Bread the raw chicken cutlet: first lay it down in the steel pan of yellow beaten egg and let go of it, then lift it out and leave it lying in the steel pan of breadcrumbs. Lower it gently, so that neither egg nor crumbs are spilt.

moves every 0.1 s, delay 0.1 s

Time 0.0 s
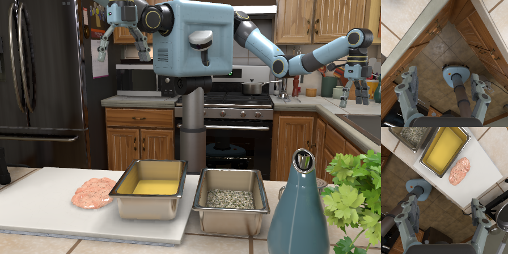C512 R456508489501600500420500441104e401436545 L642549554500600500420500440104e597516614

hold
R498500498497499503500
R496500495492498507500
R494501491486495512500 L500499501
R493501488481493516500 L500499501
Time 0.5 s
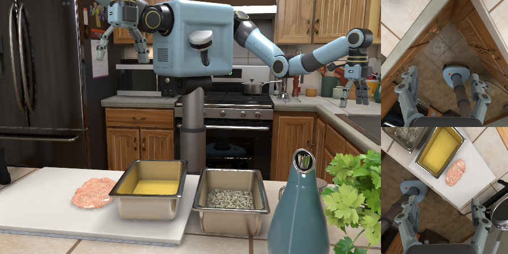C512 R455508487491599489422487439104e402435546 L642549554500600500420500440104e597516614

R491503485478493516500
R491504484477493513500
R490514483482499506500
R488526482488506497500
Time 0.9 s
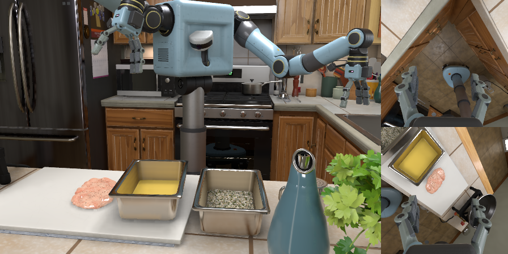C512 R451511480476589461432456442104e400440545 L642549554500600500420500440104e597516614

R487539484497512489500
R487548487504516484500
R486553490508518483500e491565501
R487555493509518484500e495552503
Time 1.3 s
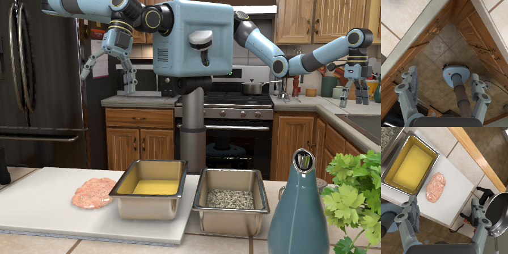C512 R445529474486593466414471457104e393468544 L642548554500600500420500440104e597516614

R487554494509517485500e498545506
R487553494508517486500
R487548494506516488500
R488542494504514490500
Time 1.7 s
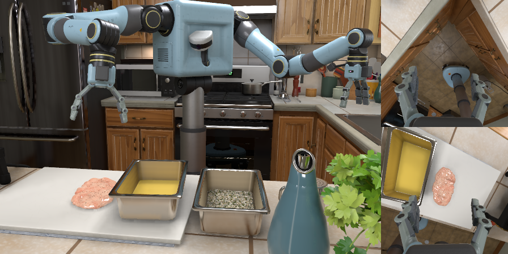C512 R440551471499598479403494477104e393488547 L642548554500600500420500440104e598516614

R490531496502511493500
R494520498501507496500
R497511499501504498500
hold
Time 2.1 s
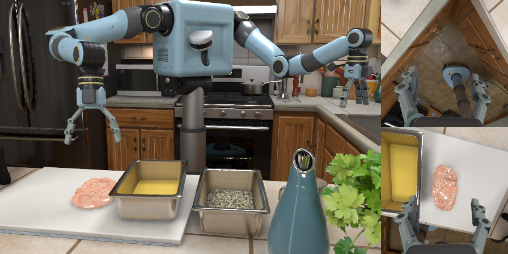C512 R437560470504598482401502489104e394496548 L642548554500600500420500440104e597516614

hold
hold
hold
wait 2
R499498500
